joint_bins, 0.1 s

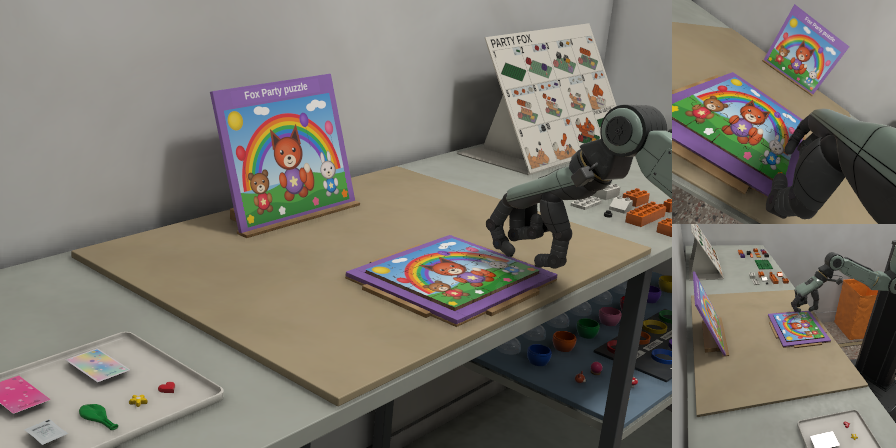R joints 33 -8 120 8 -76 -5, 467 -192 39, 3 6 -100, 90 -43 0, 23, tips 22 27 130, 23 83 131, 8 54 76, -14 51 67. Torso joints 687. Base. Camera 324 1197 585, 29 -89 -35, -94 -33 6

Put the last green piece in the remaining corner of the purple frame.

127 129 140 125 116 130 64 127 126 128 127 131 127 128 127 131 128 127 131 128 128 128 128
